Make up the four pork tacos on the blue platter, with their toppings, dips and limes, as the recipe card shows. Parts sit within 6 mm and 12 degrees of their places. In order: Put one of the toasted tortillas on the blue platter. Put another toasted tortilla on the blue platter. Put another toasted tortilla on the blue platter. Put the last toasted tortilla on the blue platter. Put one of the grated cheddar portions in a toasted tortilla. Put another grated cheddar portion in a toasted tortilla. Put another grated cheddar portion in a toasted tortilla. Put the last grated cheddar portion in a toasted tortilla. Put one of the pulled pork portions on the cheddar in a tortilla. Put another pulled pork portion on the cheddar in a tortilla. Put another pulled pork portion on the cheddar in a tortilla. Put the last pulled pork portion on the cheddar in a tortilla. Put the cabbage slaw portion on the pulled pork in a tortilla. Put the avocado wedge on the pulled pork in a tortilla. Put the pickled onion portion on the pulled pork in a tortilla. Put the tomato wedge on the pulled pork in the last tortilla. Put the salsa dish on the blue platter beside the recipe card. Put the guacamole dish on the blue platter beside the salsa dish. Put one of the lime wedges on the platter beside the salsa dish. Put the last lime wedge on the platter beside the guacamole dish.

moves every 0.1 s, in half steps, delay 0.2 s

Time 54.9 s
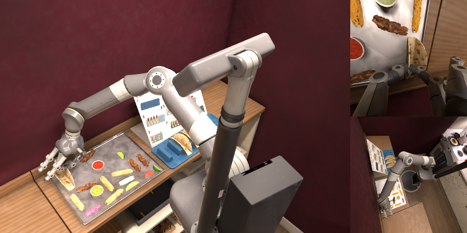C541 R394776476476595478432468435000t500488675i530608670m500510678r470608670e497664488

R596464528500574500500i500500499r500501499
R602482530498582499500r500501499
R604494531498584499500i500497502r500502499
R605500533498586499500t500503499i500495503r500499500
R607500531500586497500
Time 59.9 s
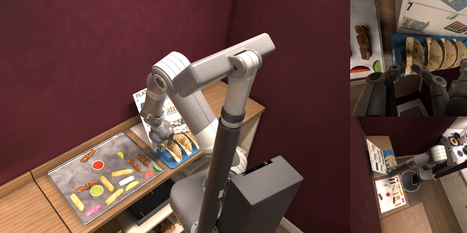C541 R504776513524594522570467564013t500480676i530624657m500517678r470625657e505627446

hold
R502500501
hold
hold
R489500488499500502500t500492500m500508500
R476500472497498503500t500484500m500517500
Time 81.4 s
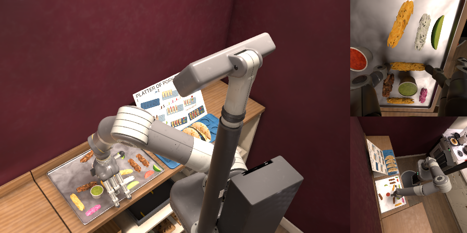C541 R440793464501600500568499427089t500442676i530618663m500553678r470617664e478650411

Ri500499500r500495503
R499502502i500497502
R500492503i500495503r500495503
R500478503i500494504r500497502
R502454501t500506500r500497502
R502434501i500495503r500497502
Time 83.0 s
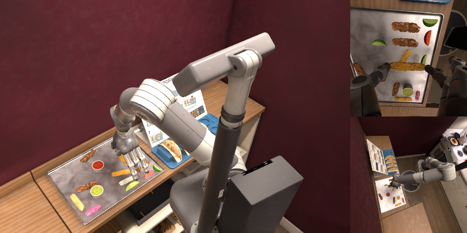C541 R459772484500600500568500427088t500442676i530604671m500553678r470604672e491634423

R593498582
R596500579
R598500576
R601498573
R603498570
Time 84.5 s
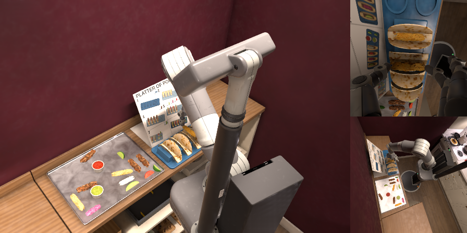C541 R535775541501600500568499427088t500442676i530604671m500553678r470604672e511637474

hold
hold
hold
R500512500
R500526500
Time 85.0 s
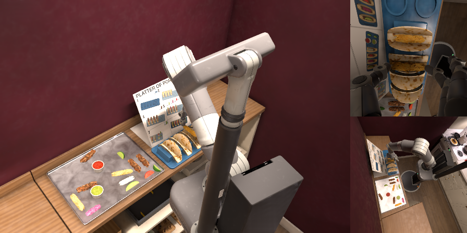C541 R535775541501600500568499427088t500442676i530604671m500553678r470604672e511637474

R500542500
R502550501
R500546500
R500534500
R501524498
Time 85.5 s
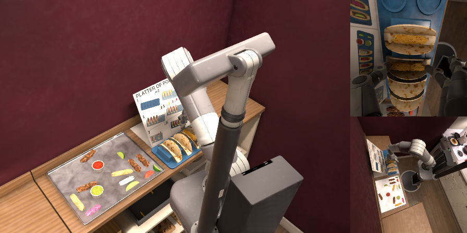C541 R535783542501600499568499427088t500442676i530604671m500553678r470604672e510642479

R500516500
R500508500
R500502500
hold
hold
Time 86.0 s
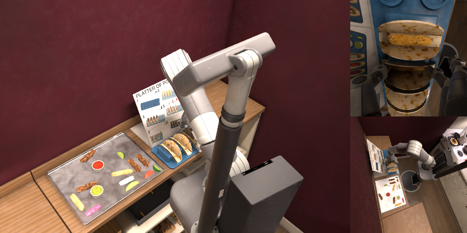C541 R535790542501600500568499427088t500442676i530604671m500553678r470604672e510645483

Rt500503500m500495500
Rt500499500m500499500
Rt500498500m500502500
Rt500497500m500503500
Rt500496500m500504500
Rt500496500m500504500
Rt500499500i500509494m500505500r500509494
Ri500513491m500503500r500514490
Ri500514491r500515489
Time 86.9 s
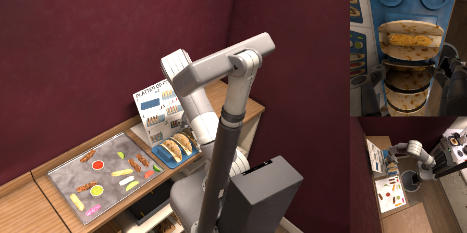C541 R535790542501600500568499427097t500437676i530604671m500557678r470605672e510645483

Ri500510493r500512491
R500492500i500508494
R500478500i500505496r500505496
R492460491i500504496
R477442478
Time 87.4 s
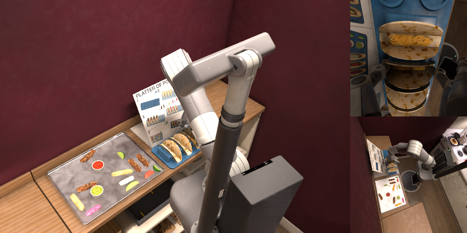C541 R535788542501600500568499426099t500438676i530621660m500559678r470622659e510645482

R454442459
R427458437i500505496r500501499
R412478422498500499500i500505496
R405492414
R405498414
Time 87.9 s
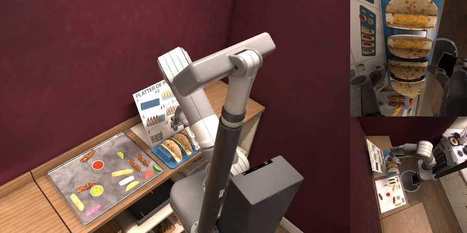C541 R523776531500600500568500426099t500438676i530621660m500560678r470624657e507635467

R404500415
R404500415
R404500418
R403500420
R400502423
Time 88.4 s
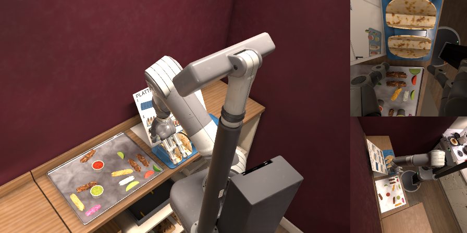C541 R499775509501600500568499426099t500438676i530625657m500560678r470625657e499631445

R398502423
R395500426
R395500429499502502500
R395500429e481518448
R395500429e481522451
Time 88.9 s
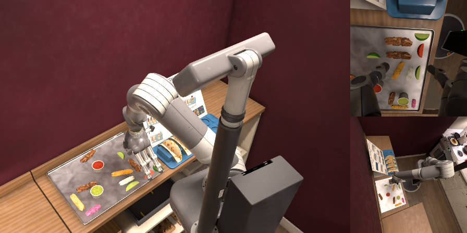C541 R469775486501600500567499426099t500438676i530625657m500560678r470625657e493633426

R394500430
R396500432
R396500432e472540446
R396502432e465556435
R394506430e464568431
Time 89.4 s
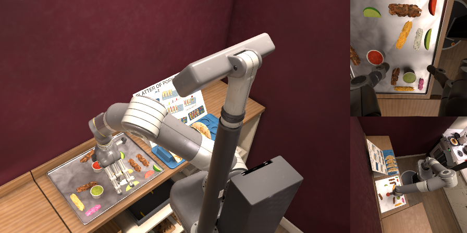C541 R439775466501600499567499426099t500438676i530625657m500560678r470625657e486640410

R398512431e464572437
R409516438e468570450
R430522453e475556471
R456524471
R479520488
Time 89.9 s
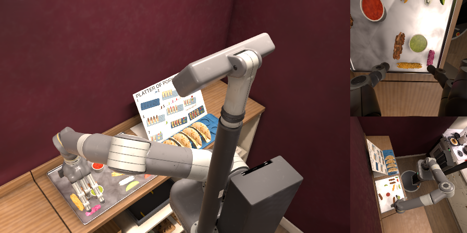C541 R412778448502600499567498426099t500438676i530625657m500560678r470625657e477658393

hold
R499500502
hold
R502500501
hold
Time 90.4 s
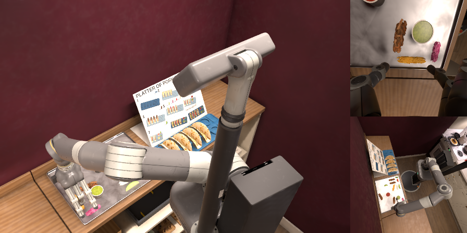C541 R408782445501600499567499426099t500438676i530625657m500560678r470625657e474664391

hold
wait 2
R500504500t500504500m500495500
R503508500t500505500
R503510500m500495500
R501510498m500495500
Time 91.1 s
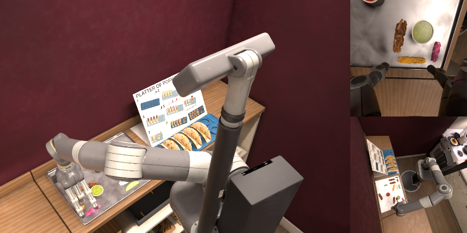C541 R408782445501600499567499426098t500438676i530625657m500559678r470625657e474664392

R500510500500498500500t500502500m500496500
R500510500t500502500
R502518501t500503500
R503526500t500500501
R500526500t500505500i500499501m500492500r500498502
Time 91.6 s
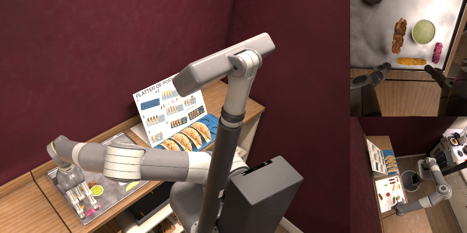C541 R408784445501600499568499426087t500442676i530625657m500552678r470625657e473665392

R500520500t500503500i500500499m500499500r500500501
Rt500505500i500499501m500493500r500499501
Rt500501500i500501499m500503501r500501500
hold
Rm500504501
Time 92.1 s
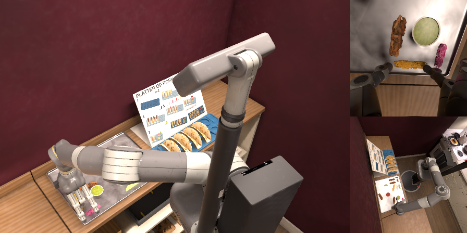C541 R409790445501600499568499426079t500446676i530624657m500548678r470625657e472668392

R500502500m500503500
R500502500
R500504500
R500502500
hold
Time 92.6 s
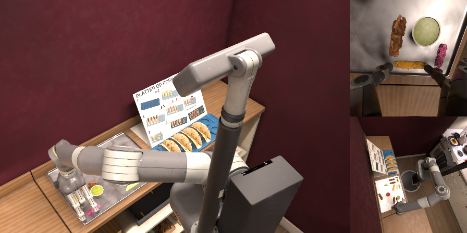C541 R408790445501600499568499426082t500447676i530623659m500552678r470624657e472668392

hold
hold
R500502500m500499500
hold
hold
Rm500499500
Rm500498500
hold
hold
R500502500
R500504500m500498500
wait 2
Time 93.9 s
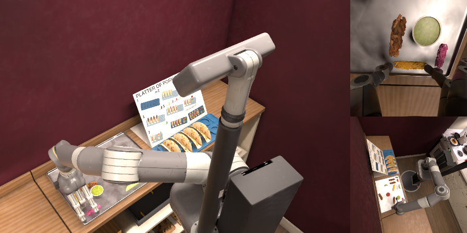C541 R408791445501600499568499426082t500447676i530623659m500552678r470625657e472668392

R498502509
R496502517
R495502522502502501500
R496502520m500498501
R497502513
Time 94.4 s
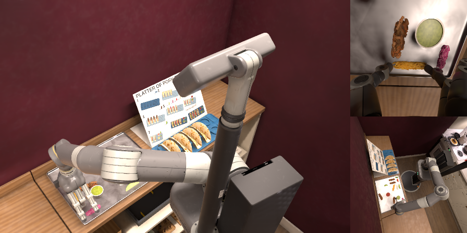C541 R408791446501600499568499426081t500447676i530623659m500551678r470625657e471669393

hold
Rm500497500
hold
Rm500497500
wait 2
R502500501t500499500
R502482501t500490500m500507501
R501464498500500500500m500509500
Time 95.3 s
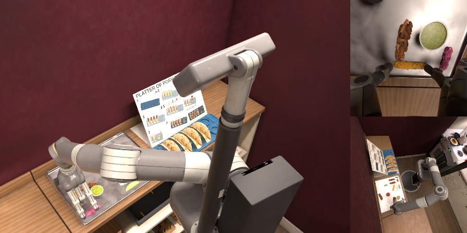C541 R407791449501600499567499426081t500447676i530623659m500551678r470625657e470669395

R506456492t500492500m500510500
R509460489
R506476492m500502500
hold
hold
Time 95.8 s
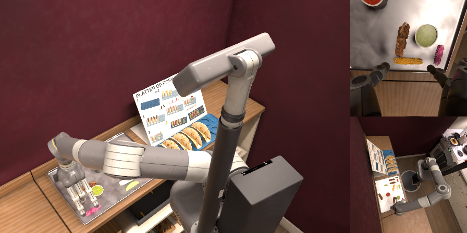C541 R408784448500600499567499426098t500439676i530623659m500559678r470625657e473664393

R499500502
hold
hold
R497514503500498500500
R496530505
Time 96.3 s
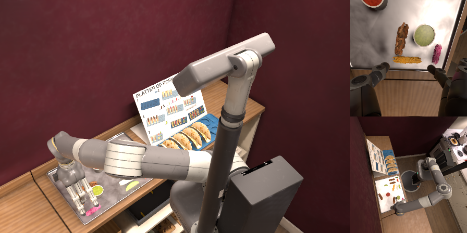C541 R409782447501600499567499426099t500438676i530623659m500560678r470625657e474663393

R497542503
R500546500
R502536501
R502522501
hold
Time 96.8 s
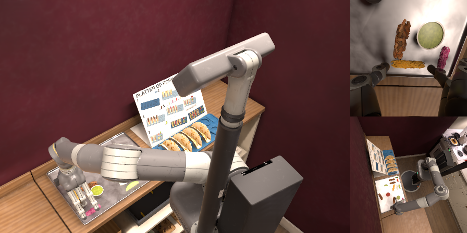C541 R408791448501600499568499426099t500438676i530623659m500560678r470625657e471668394

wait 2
Rt500505500m500496500
Rt500506500
hold
Rt500504500m500495500
Rm500495500
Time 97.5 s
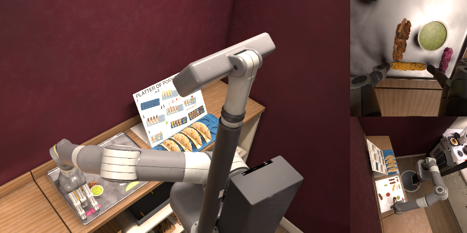C541 R408792448501600499568499426095t500440676i530623659m500558678r470625657e470670394

hold
Rt500497500m500495500
R500504500t500501500i500501499m500497500
Rt500504500i500499501m500492500r500496504
Ri500496503r500493506
Rt500505500i500495504m500492500r500493506
Rt500506500i500495504m500492500r500494505
Ri500494505r500493505
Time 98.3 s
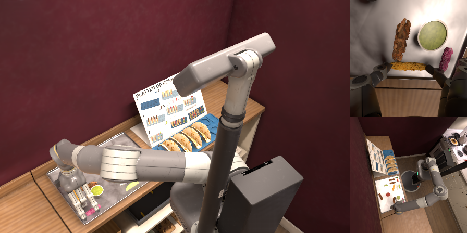C541 R408793448501600499568499426090t500442676i530620661m500555678r470620661e470670394

Ri500494504m500491500
Ri500497502
R500502500r500495503
R502492501t500506500i500497502r500495503
R502476501i500495503r500495503
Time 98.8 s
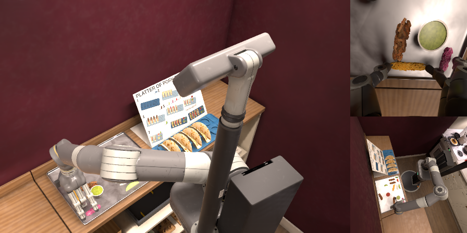C541 R408793448501600499568499426089t500442676i530613667m500555678r470612667e470670394

R500452500r500496502
R502432501i500496503r500497502
R508428506i500496503r500497502
R518434512i500496502
R544454534i500499500r500498501
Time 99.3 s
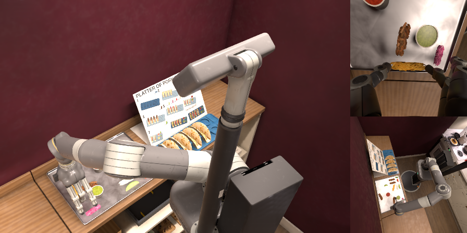C541 R408781449500600499568499426088t500442676i530608670m500554678r470606670e473664394

R572476557
R589490574i500499500
R596496579
R598500579
R600500577
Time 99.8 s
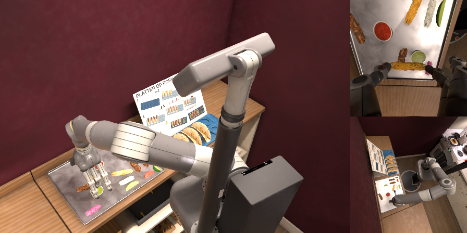C541 R425772462500600499568499426088t500442676i530605671m500554678r470604672e479652398

R601500579
R600500577
R598500579
R598498579
R598498579
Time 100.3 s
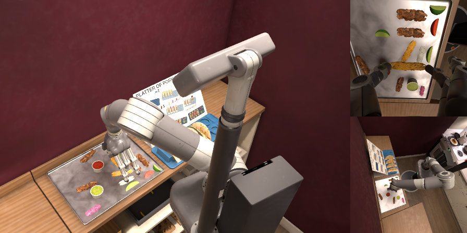C541 R450772482500600499568499426088t500442676i530603672m500554678r470604672e483643412

R600500577
R601500576
R603500573
R606498570
R606498567
